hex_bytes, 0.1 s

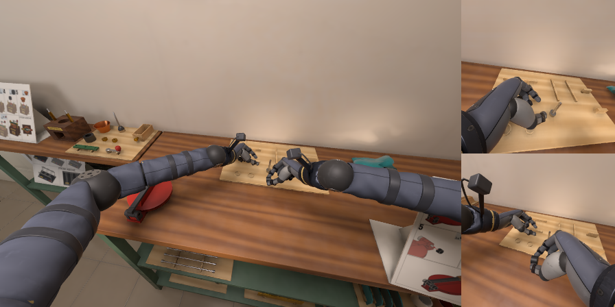R 135 443 391, -56 82 10, 17 0 99, 6, tips 15 31 124, 16 60 126, 7 45 63, -10 42 56, -22 42 51. L 103 479 528, 76 65 3, 3 0 -100, 13, tips 15 -27 124, 15 -66 125, 6 -44 74, -10 -40 66, -21 -39 60. Base. Head 0 40. Camera 560, 0 65 76, 100 0 0

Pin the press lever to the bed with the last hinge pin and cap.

800800800800800800FFF8008008008008008008008008008008008008008008008027FF8EF800800800DDB800800800800800800800800800800800800800800800800800800800800
